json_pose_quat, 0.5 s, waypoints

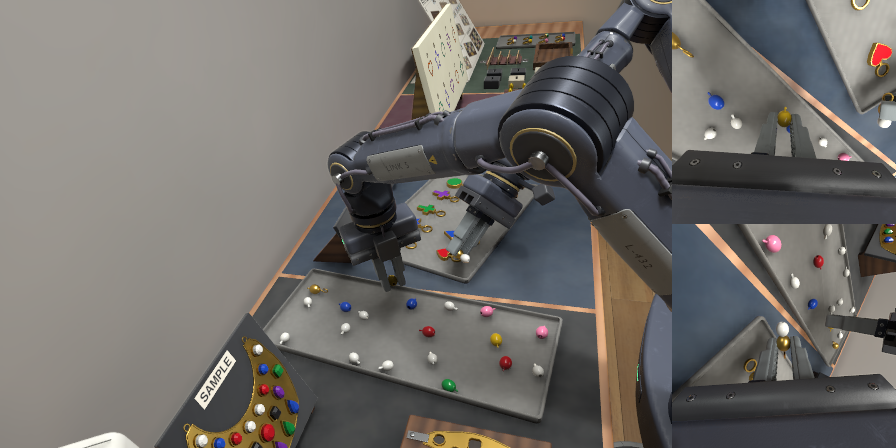R 469 12 893, 36 61 -71, 36 61 71, 15. L 541 122 891, -8 -11 -99, -71 -69 13, 15. Base. Camera 205 719 1440, 49 -69 -53, -85 -50 -14
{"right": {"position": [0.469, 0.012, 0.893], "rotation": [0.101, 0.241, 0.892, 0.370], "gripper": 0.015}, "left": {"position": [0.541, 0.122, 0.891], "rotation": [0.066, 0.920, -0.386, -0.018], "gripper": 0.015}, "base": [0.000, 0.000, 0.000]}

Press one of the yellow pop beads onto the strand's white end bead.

{"right": {"gripper": 0.000}, "left": {"position": [0.446, 0.080, 0.892], "rotation": [0.284, 0.912, -0.288, -0.070], "gripper": 0.000}}
